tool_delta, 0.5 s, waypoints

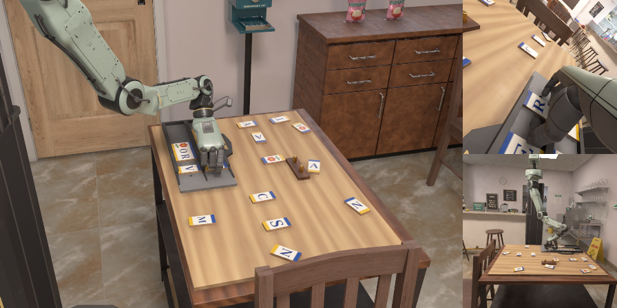R -45 915 1411, 0 100 -2, 24 -2 -97, 36, tips 21 18 132, 21 93 134, 8 52 89, -14 49 80. Base. Camera 944, 1 52 85, 100 -1 0

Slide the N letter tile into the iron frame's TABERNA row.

R534527454500499480496t500503499i500499499m500500500r500500500 B500500500
